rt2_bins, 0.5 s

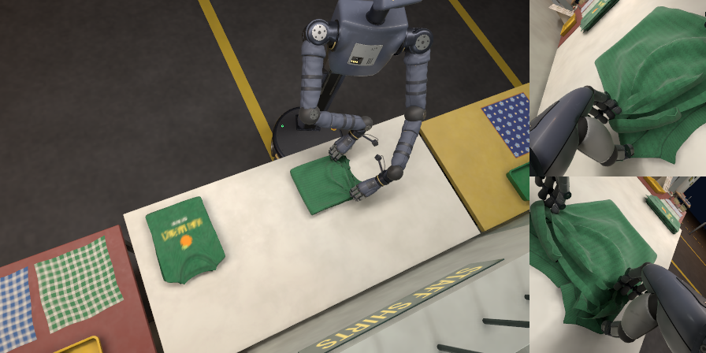R 410 -4 43, 2 -3 -100, 65 -76 4, 53, tips 15 12 125, 21 81 125, 4 80 126, -13 77 122, -28 82 109. L 607 71 42, 2 -4 -100, -38 92 -5, 53, tips 15 -12 125, 21 -80 125, 4 -79 125, -12 -77 122, -28 -80 109. Base. Camera 1115 -584 1584, -35 11 -93, 2 99 11

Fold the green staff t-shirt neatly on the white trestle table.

0 127 131 129 128 128 128 116 128 129 128 128 128 128 128 128 128 128 128 128 128 128 128 126 131 129 127 127 128 116 128 128 128 128 128 128 128 128 128 128 128 128 128 128 128 128 128 128
